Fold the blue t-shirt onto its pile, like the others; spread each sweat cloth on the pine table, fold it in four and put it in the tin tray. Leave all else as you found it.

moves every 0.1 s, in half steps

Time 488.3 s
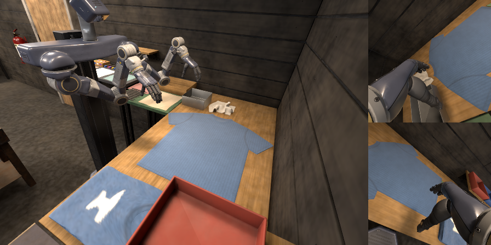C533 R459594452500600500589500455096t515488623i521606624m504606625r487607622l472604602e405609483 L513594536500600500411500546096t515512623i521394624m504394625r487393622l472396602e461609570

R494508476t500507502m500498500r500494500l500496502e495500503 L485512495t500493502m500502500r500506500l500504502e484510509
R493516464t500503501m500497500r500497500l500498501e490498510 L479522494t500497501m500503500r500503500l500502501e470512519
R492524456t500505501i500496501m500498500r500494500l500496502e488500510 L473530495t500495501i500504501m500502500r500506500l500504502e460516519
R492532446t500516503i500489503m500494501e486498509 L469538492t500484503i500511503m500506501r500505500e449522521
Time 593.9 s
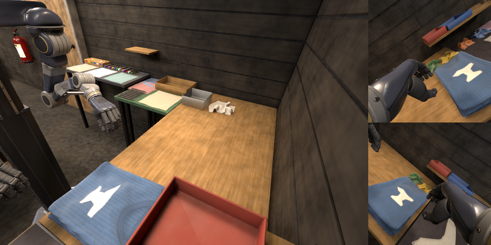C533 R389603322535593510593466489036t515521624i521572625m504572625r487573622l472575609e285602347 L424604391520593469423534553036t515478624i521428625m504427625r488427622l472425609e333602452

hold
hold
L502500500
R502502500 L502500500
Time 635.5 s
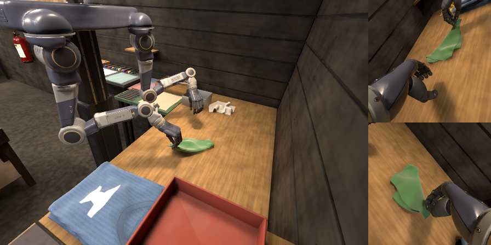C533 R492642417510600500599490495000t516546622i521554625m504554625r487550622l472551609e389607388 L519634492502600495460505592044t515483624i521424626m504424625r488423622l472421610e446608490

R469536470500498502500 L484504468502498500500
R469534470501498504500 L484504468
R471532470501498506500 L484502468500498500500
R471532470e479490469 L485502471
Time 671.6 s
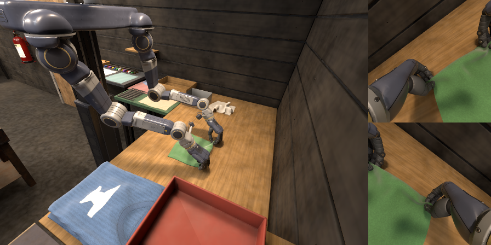C533 R528661403505599513594500465001t518542623i522559626m504557625r487551622l473553609e424600414 L550661447493599488414500551001t519457622i521440625m504443624r488446621l472445609e460606495

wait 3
L496498497
R498500500
L498500498
hold
hold
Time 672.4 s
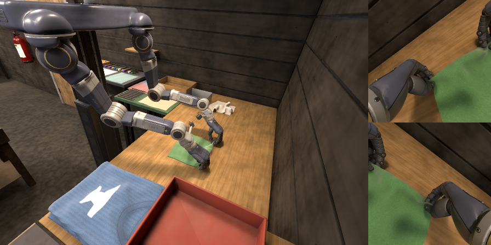C533 R528661403505599513594500465001t518542623i522559626m504557625r487551622l473553609e424600414 L550661447493599488414500551001t519457622i521440625m504443624r488446621l472445609e460606495

R508502500t499513495i499489496m500495498r500501500l500501500 L503498493t498489496i499510497r500499500l500499500
R518502500t498504498i499494498m500499499r500505500l500505501 L511498486t498498499i499505499m501500500r500496500l500495500
R515502499t497492501i499503499m500505500r500511500l500510500 L511502488t497509502i500498500m500495501r500491500l500493500
R506504499t497491501i500502499m500504500r500509500l500506500 L505504493t497511502l500492500
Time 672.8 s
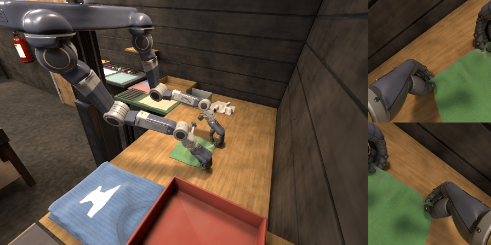C533 R531661403505599513594500465003t518540623i521559626m504558625r487556621l473558609e427599414 L552661445492599488414500551004t518460623i521440626m504441625r488442621l472440609e463605495

R502504498t497485502i500508500m500510501r500511500l501508500 L503502496t497515502i500493500m500492501r500491500l500491500
R502502498t498489501i500506500m500508501r500507500l500506500 L500502498t497512501i500496500m500497500r500497500l500496500
R502502498t498486500i500510500m500513501r500511500l500509500 L500502498t497515501i500494500m500495500r500494500l500494500
R503502496l499505500 L500504498i500498500m500498500r500497500l500497500
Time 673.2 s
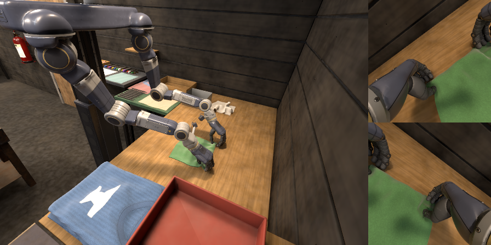C533 R532661403505599513593500465024t515527624i521566625m504565624r487567621l473567609e428598414 L553661444493599488414500551022t516472624i521434625m504435625r488434621l472433609e464605495

R503502496t499489500i500509500m500512501r500509500l500506500 L500504498t498514500i500496500m500495500r500494500l500494500
R502502498t500490500i500509500m500511501r500509500l500506500 L500504498t498512500i500497500m500496500
R502502498m500509501 L500504498t498512500i500495500m500495500r500495500l500495500
R502502498t500493500i500505500m500509501r500506500l500505500 Lt499510500i500495500m500495500r500495500l500495500
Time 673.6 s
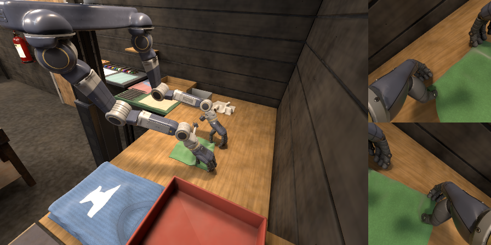C533 R534661402505599513593500465047t514515624i521577625m504576624r487578621l473574609e430598414 L555661443493599488414500551039t514483624i521429625m504429626r488428621l472426609e466605495

R502502498t501500500i500501500m500506501r500500501l500501500 L498504498t499508500i500496500m500496500
R502502498t501505500i500499500m500503501r500496501l500499500 L500504498t499508500i500495500m500495500r500496500l500495500
R503502496t501505500i500499500m500500501r500494500l500499500 L500502498r500497500
Rt501508499i500497500m500499500 L500502498t500504500i500498500
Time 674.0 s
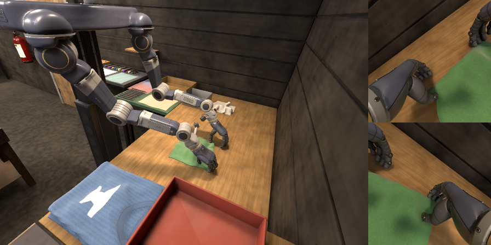C533 R535661402505599513594500465045t515517624i521578625m504577625r488575622l472575609e431597414 L555661443492599488414500551052t514490624i521423626m504423626r487423621l472420609e467604495

R498492498500498502500t501512499i500494500m500497500r500497500 L498494500t500501500e505498507
R496482499t500509499i500495500l500499500 L496482501500502498500t500499500
R496468499500496500500t500504500r500497500l500498500 L498468502500504498500t500497501
R494458499498494500500t499490502i500504501m500502501r500505500l500505500 L495458503502506498500t501495501
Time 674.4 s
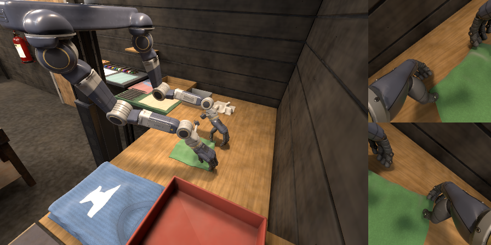C533 R535656402504599513594500467033t515526623i521572625m504575625r488572622l472574609e430597414 L556656443493599489415500552051t514489624i521423626m504423626r487422621l472420609e467604496

R489454496496492499500r500505500 L492454509503508496500t501495501
R480456496496488499500i500504500 L489456514503512496500t501496500
R466458497498484500500t500497500 L481456523502514498500
R453458499498484500500e466514497 L470458531502516498500
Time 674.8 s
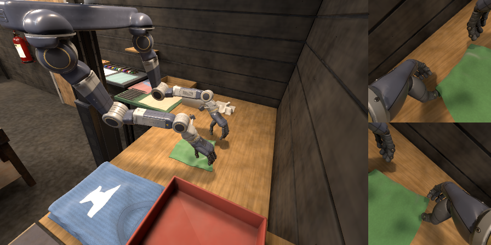C533 R531648401504599511597499475046t515516625i521577625m504577625r488577622l472580609e426600413 L553648446494599491419500559047t515484625i521423626m504422626r487422621l472420609e465605497

R443462499498484502500 L460462539500518498500
R436466502498484502500 L455466542500518498500
R432472505498484500500 L451472543502516498500
R433478509496482499500 L449478541502516498500
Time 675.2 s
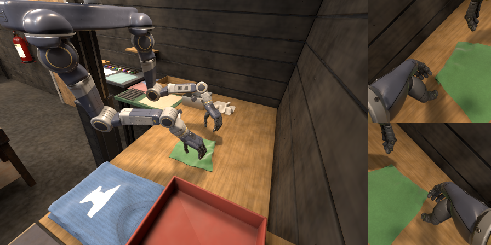C533 R515640402503600508599498489046t515516625i521577625m504577625r488577622l472580609e414604410 L543640457495600493429502570046t515484625i521423626m504422626r487422621l472420609e456606496

R438488514496482499500 L448486535502518498500
R445494520498482502500 L448494528503520496500
R448498527496482501500 L447498522503520496500
R449502531496482499500 L446500518503520496500
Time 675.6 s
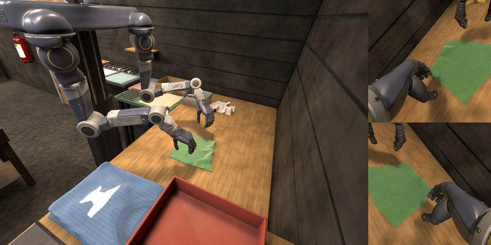C533 R503639407502600505600498503046t515516625i521577625m504577625r488577622l472580609e403607403 L532638463498600495440503580046t515484625i521423626m504422626r487422621l472420609e447607492

R451504533496482499500 L442502515503520496500
R454504536496482499500 L440504513503520496500
R458506537496484499500 L446506508503518496500
R465508534496486499500 L454508505502516498500
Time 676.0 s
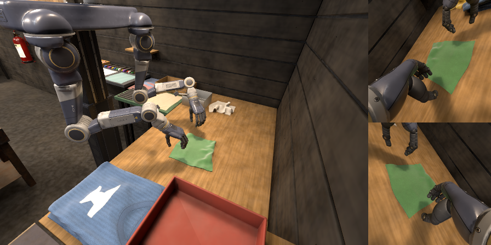C533 R495640414502600502599497514046t515516625i521577625m504577625r488577622l472580609e394608395 L521639465500600497451503587046t515484625i521423626m504422626r487422621l472420609e437607486

R475508526498490500500 L465508503502512498500
R482506519500494500500 L475506503500508498500
R490502510500496500500 L485504501500504500500
hold
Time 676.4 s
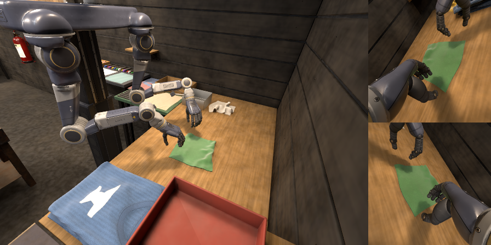C533 R491641418503600501598497520046t515516625i521577625m504577625r488577622l472580609e391607392 L515641466501600497457503590046t515484625i521423626m504422626r487422621l472420609e433606483

hold
hold
R502508500 L498506498500502500500
R506516499500498500500 L501514494500504500500
R510522500500496500500 L504522489500504500500
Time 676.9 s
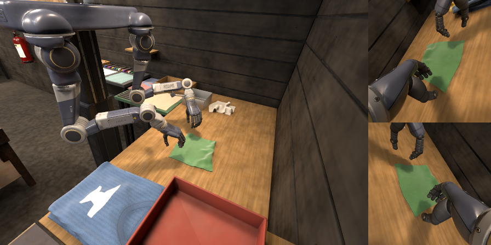C533 R492643418502600501598498521046t515516625i521577625m504577625r488577622l472580609e392607392 L516643465501600498458503591046t515484625i521423626m504422626r487422621l472420609e433607483

R512526500500494500500 L505526487500504500500
R510528500500494500500 L503528486500506500500
R510526500500496500500 L502526488500506498500
R508524500500496500500 L502522488500504498500
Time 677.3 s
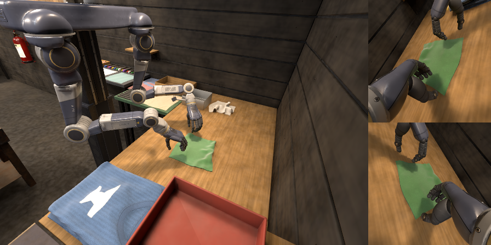C533 R495649418502600501597498525046t515516625i521577625m504577625r488577622l472580609e393608394 L517649463501600498462502592046t515484625i521423626m504422626r487422621l472420609e434607484

R506520501500496498500 L502520490500504500500
R502526500 L501528496
R500534500 L498534500
R498534500 L498534500
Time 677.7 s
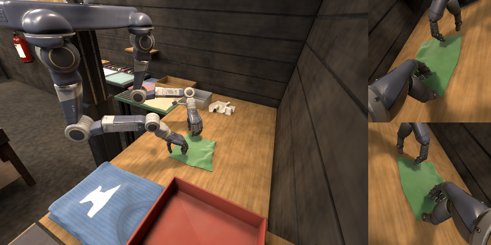C533 R496655418502600501596497526046t515516625i521577625m504577625r488577622l472580609e394608395 L517655461501600498463502593046t515484625i521423626m504422626r487422621l472420609e435607485

R498530500 L498528500
R498522500 L498520502
R498514500 L498514502
R498508502 L498510500
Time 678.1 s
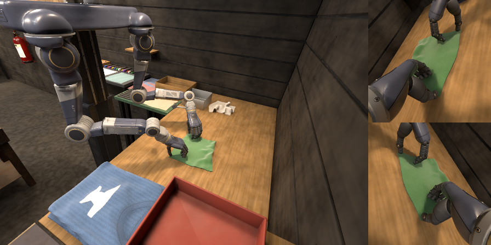C533 R496660418502600501596497526046t515516625i521577625m504577625r488577622l472580609e394608395 L517660461501600498463502593046t515484625i521423626m504422626r487422621l472420609e435607485

R496506501 L498506500
R491504502 L493504503
R487504506 L487502506
R480504508t501500500 L480502508
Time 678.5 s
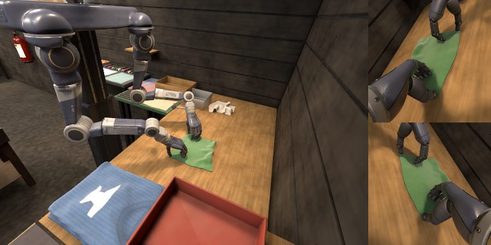C533 R495661418503600501596497526045t514517625i521577625m504577625r488577622l472580609e393607394 L517661462501600498463502593046t515483624i521423626m504422626r487422621l472420609e434607484

R473502511t502499500 L473502511
R471502513 L471502515e479494473
R471504515t502498500m499500500 L469502514
R471502515t502498500 L469502512
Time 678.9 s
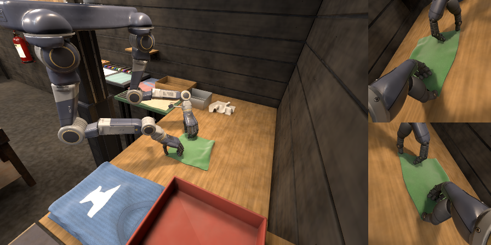C533 R490661421503600501596497526045t514518624i521577625m504578625r488577622l472580609e389607390 L511661464501600498463503593045t515483624i521423626m504422626r487422621l472420609e430605479

R469502512t502497500 L471502513
R471502515 L471502515m501501499
R471502515 L469502514t501501500
R471502513t501498500m501500500e491496474 L471502515
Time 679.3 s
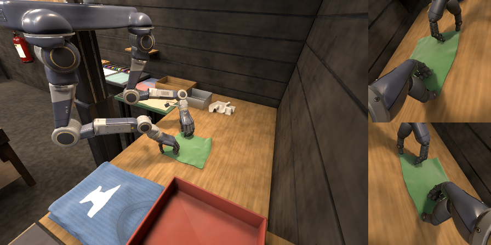C533 R485661424503600501596497526046t515516624i521577625m503578625r488577622l472580609e386606385 L506661467501600498463503593045t515483624i521423626m504423625r487422621l472420609e425604475

R471502513 L473502513
R478502510 L478502510t501502500
R484502507 L484502509m499499500
L491502506m499499500
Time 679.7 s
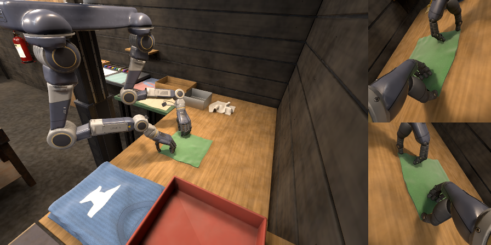C533 R480661426503600501596497526046t516516624i521577625m504578625r488577622l472580609e385605381 L501661469501600498463503593045t515483624i521423626m505423625r487422621l472420609e423603473

R494502501t500499501 Li500500499m499500501
Lt501502500m500500501
hold
R498500500t500499500m500499500r500498500l500497500 L496498501t501501500r500502500l500502500
R498486500t500505499i500498500m500498499r500495500l500494500 L496484501t500495500i500502501m500501500r500505500l500506500
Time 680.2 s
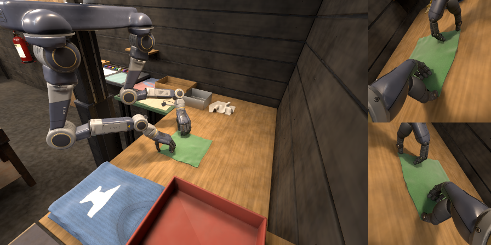C533 R479661427502600501596497527046t515517625i521577625m504578625r488577622l472579609e384605381 L501661470501600498463502593047t515484624i521422625m504422625r487423621l472420609e423603472

R498472500t500509499i500495500m500497500r500495500 L498472500500498500500t500490499i500504500m500503499
R498472500500508500500t499500500i500499500m500499500r500501500l500502500 L500472500498492502500t501486498i500507500m500504499
R498482500502516498500t500497500m500501500 L498482500498486502500t500503500i500499500m501500500r500497500l501496500
R498490502504518499500 L498490502498482502500m500499500
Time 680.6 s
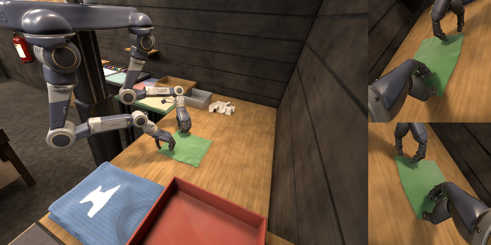C533 R479656426503600502598497521041t515519624i521575625m504576625r488575622l472578609e384605381 L501656469500600497458503591032t516474623i521427625m504425625r487426621l472425609e422602471

R498496500502512500500t500498500 L500496502498488502500
Rr500501500 Li500499500m500499500l500499500
hold
R498500500500502500500 L498500502500498500500
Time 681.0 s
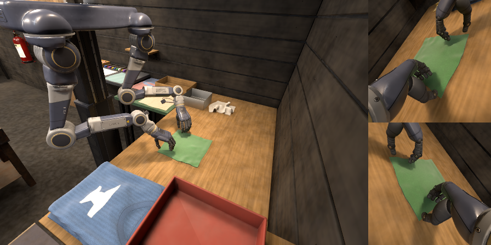C533 R479655426503600503599497515044t515517624i521576625m504577625r487577622l472579609e384605381 L501656470500600496453503588044t515482624i521424625m504424625r487423621l473421609e421602470

R498500500502508498500 L498500502498492502500
R498500500504516499500 L500500502498484502500
R498500500504524499500 L500500502497476504500
R500502502504530499500 L502500502495470503500
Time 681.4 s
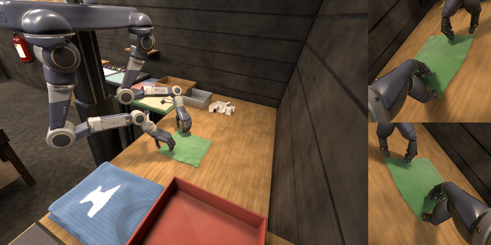C533 R479656426504600505600496504044t515517624i521576625m504577625r487577622l472579609e384605381 L501656470498600494443504582044t515483624i521424625m504424625r487423621l473421609e420600468

R500502502506532499500 L502502502495468503500
R500502500506532499500 L500502502495468503500
R498502500506532499500 L500502502495468505500
R498500502504530499500 L500500502497470506500
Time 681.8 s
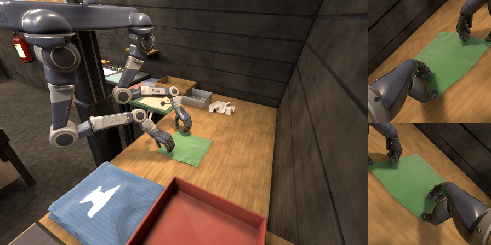C533 R479656426506599509598496479044t515517624i521576625m504577625r487577622l472579609e385606383 L501656470497599489425504565044t515483624i521424625m504424625r487423621l473421609e417598463

R500500500504526499500 L500500502497476504500e495486475
R500504500504518499500 L500502502498482502500
R498512502502510500500 L500512500500490500500
R498518502 L498518500
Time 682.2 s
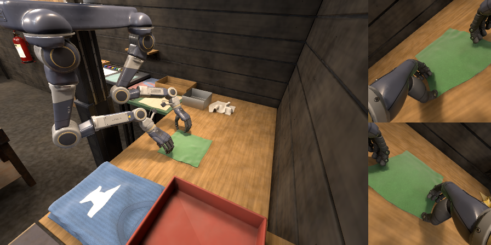C533 R480658427508599510593496464044t515517624i521576625m504577625r487577622l472579609e387606384 L502658470496599488416504554044t515483624i521424625m504424625r487423621l473421609e416596459

R498518502 L498518502
R500514502 L500516502
R498510500 L500510500
R498506500 L498506500
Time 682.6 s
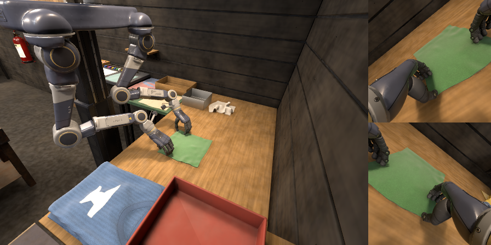C533 R480661427508599510593496464044t515517624i521576625m504577625r487577622l472579609e387606384 L502661470497599488416504554044t515483624i521424625m504424625r487423621l473421609e416596460

R498504500
Lt500500501
Rm499500501 Lm499500501
hold
Rr500497500l500497500 Lt500499500r500503500l500503500
Rt500507500i500497500m500499500r500494500l500494500 Lt500492499i500504500m500502500r500506500l500506500
